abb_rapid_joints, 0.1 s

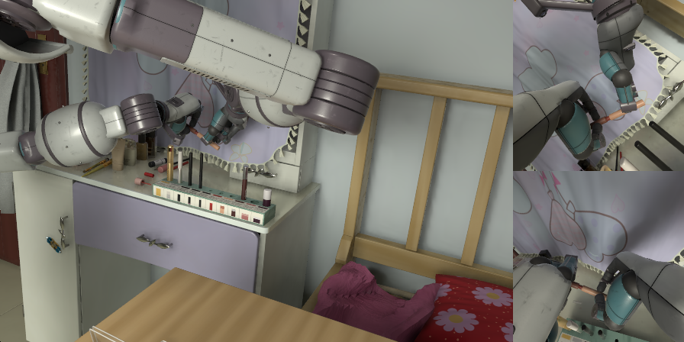R joints 85 54 -83 108 62 -40 70, 691 -88 141, -17 56 -81, 99 7 -16, 0, tips 24 44 133, 27 69 135, 9 56 79. L joints 44 16 -55 114 -46 -79 47, 692 -16 172, 65 32 -69, -75 10 -66, 0, tips 24 -44 133, 27 -70 135, 9 -56 79. Torso joints 487. Base. Camera -440 -879 551, 82 46 -33, 51 -86 8
T_ROB_R: MoveAbsJ [85.0,53.7,-82.5,108.3,61.9,-39.8,69.8], vmax, fine, tool0;
T_ROB_R: g_MoveTo 0.0;
T_ROB_R: Set_thumb [24.5,44.3,133.0];
T_ROB_R: Set_index [27.2,69.5,135.4];
T_ROB_R: Set_middle [8.9,55.5,78.6];
T_ROB_L: MoveAbsJ [44.4,15.7,-54.6,114.2,-46.1,-79.3,47.1], vmax, fine, tool0;
T_ROB_L: g_MoveTo 0.0;
T_ROB_L: Set_thumb [24.4,-43.6,133.0];
T_ROB_L: Set_index [27.2,-70.4,134.9];
T_ROB_L: Set_middle [8.6,-56.1,78.8];
Set_torso [486.8];
Set_base [0.0,0.0,0.0];

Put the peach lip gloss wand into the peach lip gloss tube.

T_ROB_R: MoveAbsJ [85.0,53.6,-82.5,108.3,61.7,-39.8,70.0], vmax, fine, tool0;
T_ROB_R: Set_thumb [25.5,51.9,129.5];
T_ROB_R: Set_index [28.2,61.3,130.5];
T_ROB_R: Set_middle [8.9,54.7,79.1];
T_ROB_L: MoveAbsJ [45.2,12.3,-51.6,114.1,-39.9,-85.5,41.3], vmax, fine, tool0;
T_ROB_L: g_MoveTo 0.1;
T_ROB_L: Set_thumb [25.8,-50.7,129.8];
T_ROB_L: Set_index [28.2,-62.7,130.7];
T_ROB_L: Set_middle [8.6,-56.2,78.8];
Set_base [0.1,-0.1,0.0];
